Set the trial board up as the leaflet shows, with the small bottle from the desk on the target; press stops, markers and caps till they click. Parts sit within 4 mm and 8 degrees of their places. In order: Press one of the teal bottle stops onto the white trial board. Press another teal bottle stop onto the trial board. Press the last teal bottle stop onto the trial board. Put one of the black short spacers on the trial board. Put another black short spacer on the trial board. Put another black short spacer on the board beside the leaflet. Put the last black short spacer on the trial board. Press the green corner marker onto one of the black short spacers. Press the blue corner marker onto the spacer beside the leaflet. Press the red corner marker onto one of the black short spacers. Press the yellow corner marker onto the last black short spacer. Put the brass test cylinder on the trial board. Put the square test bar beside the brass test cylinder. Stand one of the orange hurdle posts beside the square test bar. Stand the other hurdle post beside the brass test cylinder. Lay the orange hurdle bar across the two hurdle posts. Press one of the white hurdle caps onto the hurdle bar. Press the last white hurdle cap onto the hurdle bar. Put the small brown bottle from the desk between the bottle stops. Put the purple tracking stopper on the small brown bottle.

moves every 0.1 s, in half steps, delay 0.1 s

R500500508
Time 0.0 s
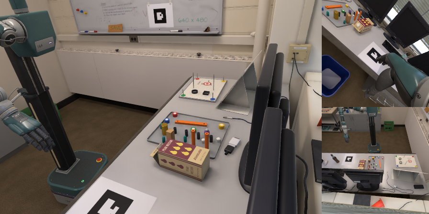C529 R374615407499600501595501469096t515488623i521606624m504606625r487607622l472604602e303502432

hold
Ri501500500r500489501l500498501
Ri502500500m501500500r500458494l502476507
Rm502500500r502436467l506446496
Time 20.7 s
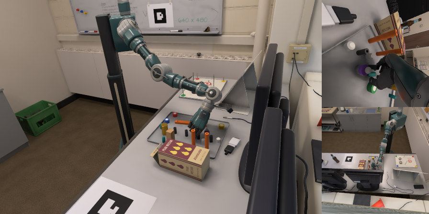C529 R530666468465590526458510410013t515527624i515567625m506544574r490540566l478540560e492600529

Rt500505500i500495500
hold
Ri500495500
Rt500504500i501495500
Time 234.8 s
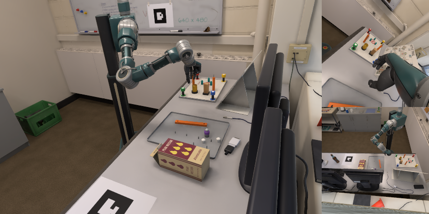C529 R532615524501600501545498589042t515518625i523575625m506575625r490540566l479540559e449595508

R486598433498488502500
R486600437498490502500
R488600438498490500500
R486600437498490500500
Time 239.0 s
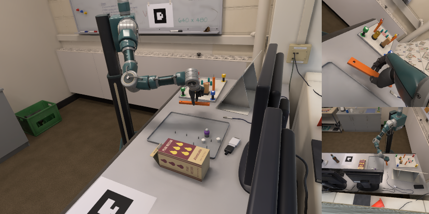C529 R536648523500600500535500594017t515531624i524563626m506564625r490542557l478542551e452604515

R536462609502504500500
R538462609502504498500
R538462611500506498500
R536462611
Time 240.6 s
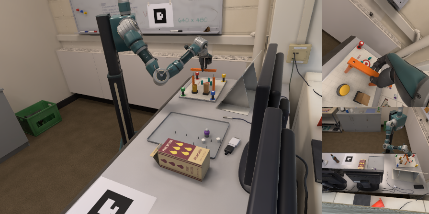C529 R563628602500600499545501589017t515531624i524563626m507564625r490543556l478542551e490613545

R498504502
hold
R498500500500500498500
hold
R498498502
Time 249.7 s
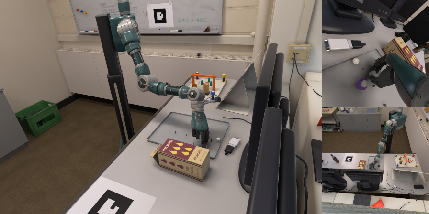C529 R537666456499600500501500400013t515532624i524561626m507560626r490540565l479539559e470615532

Ri499493498m499494498r500500497l501500497
Rr500500497
Rt501512496r500500497
Rr500500497l500500498
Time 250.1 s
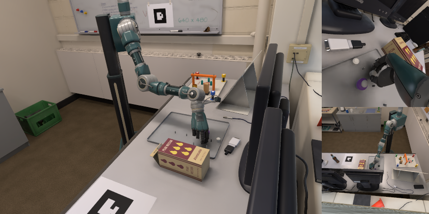C529 R537666456499600500501500400012t515533624i524561626m506560625r491540561l479539555e470615532

Ri498492497l500500498
R500484504t501513496m500494497r500501498l500501498
R500460506r499501498e494494490
R503432518500492500500l500501499
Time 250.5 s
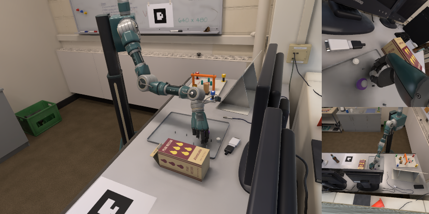C529 R538664456499600500501500400012t515533624i523561625m506559625r491540558l479540553e470615532

R509410534500482500500t502514496r499501499l500501499
R518412561500468500500t502515495i499491497m500494497
R525428585500454500500t502516495m500493497r500502499l500501499
R530452603500444502500
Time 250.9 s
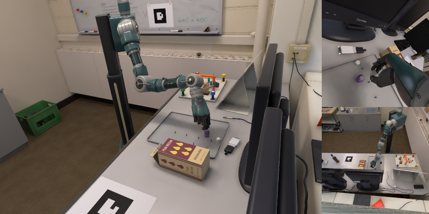C529 R540648464499600500516500401011t515533624i524560625m506559625r490541557l479541552e466616531

R532468611502440500500
R534478615502438500500r500501499
R534480615502438500500e472506503
R536480615500438500500
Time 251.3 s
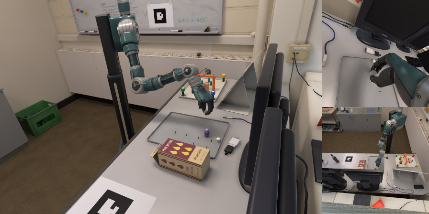C529 R546641486499600499554500416011t515533624i524560625m506559625r490543556l478541551e460619534

R534480613502438500500
R536480615502436500500
R536480615502436500500
R536480615500438500500
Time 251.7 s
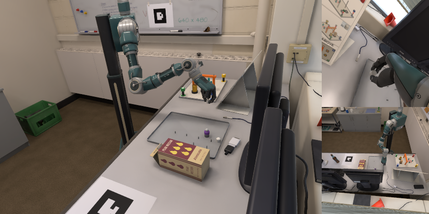C529 R552638505499600499581500441011t515533624i524560625m506559625r490543556l478541551e457619534

R536478615502438500500
R536478615502438500500
R536478615502438498500
R536478615502438498500
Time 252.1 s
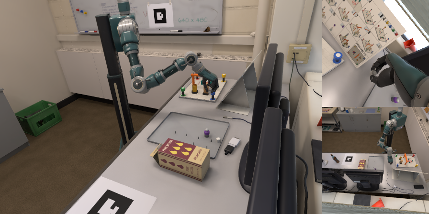C529 R560634530499600499599501485011t515533624i524560625m506559625r490543556l478541551e460618532

R536478615502438498500
R536478615500438500500
R536478615500438500500
R536476615502438500500
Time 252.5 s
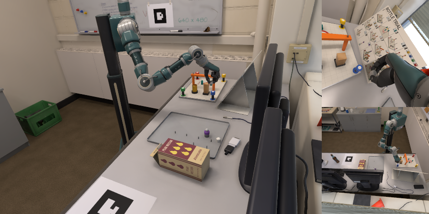C529 R567630553500600499596501527011t515533624i524560625m506559625r490543556l478541551e470615532

R536478615502438500500
R536478615502438500500e581484539
R536478615502438500500
R532488607502442500500
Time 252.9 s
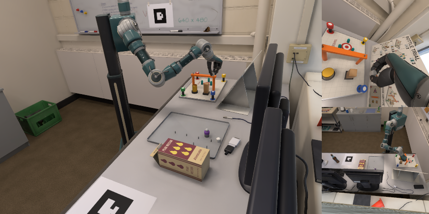C529 R574625576500600499576501565011t515533624i524560625m506559625r490543556l478541551e485612537

R529504593502450498500
R520522569502464498500
R511532540502478500500
R503530518500490500500
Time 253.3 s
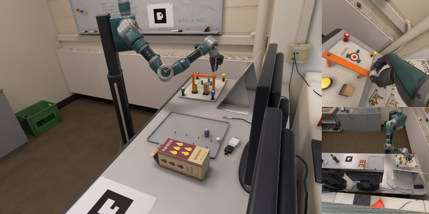C529 R580627592500600500552500585011t515533624i524560625m506559625r490543556l478541551e497608546

R500516506
Ri498490497m500494498
hold
hold
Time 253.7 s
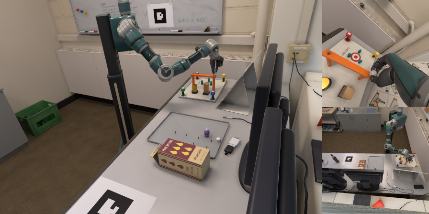C529 R580630593500600500550500587011t515533624i524560625m506559625r490543556l478541551e497609548

hold
R498502500504500500500
R498504500508500502500
R498506500
R498504502
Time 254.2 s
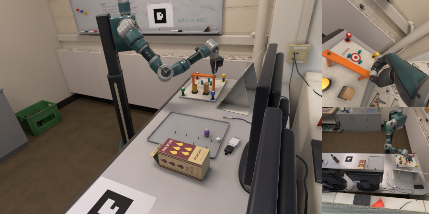C529 R580631593500600502550498587011t515533624i524560626m506560625r490543556l478541551e497609548

R498506502
R498508502
R498506502
R498502502
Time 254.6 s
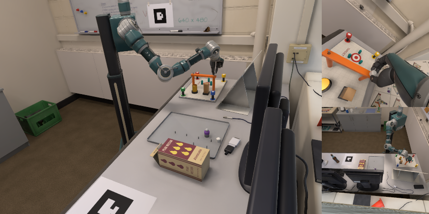C529 R580632593499600503550498587011t515533624i524560626m506560625r490543556l478541551e497610548

hold
hold
R498504502t504522492i497486495m499490495
R498510502t504524490i497485494m499489494
R498516502t504525490m499488495
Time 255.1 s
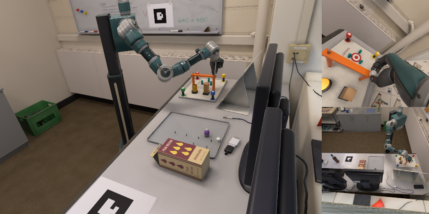C529 R580633593499600503550498587011t515533624i524560626m506560625r490543556l478541551e496610548

R498518502i497485494m500489495
R498518502m500490496
R498522500500500500500
R498524500
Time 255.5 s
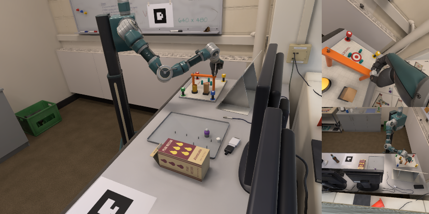C529 R580635594500600504550497587009t516534624i524559625m506558624r490543556l478541551e496610548

R498526500
Rt502525490i498488495m500490495
R498522500
R498514500
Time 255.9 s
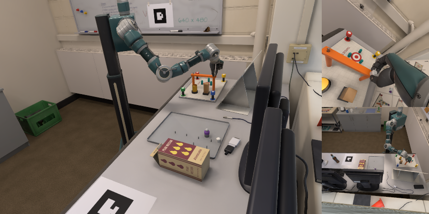C529 R580635594500600505550496587009t516534624i524559625m506557624r490543556l478541551e496611548

R496504502
R496498502
R498494502
hold
